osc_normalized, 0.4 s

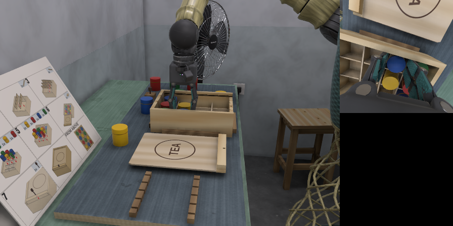R 666 -112 92, 0 0 -100, 95 -31 0, 50. Base. Camera 857 827 469, -14 -91 -38, -99 16 -1

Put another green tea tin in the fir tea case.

[0.000, -0.001, 0.018, 0.000, 0.000, 0.000, -0.04, 0.000, 0.000, 0.000]
